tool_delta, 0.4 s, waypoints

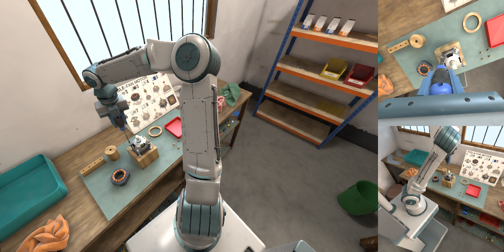R -300 483 471, 0 100 0, 87 0 50, 31. Base. Camera 781, 0 73 68, 100 0 0

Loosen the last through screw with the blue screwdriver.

R500501502500500445469 B500500500
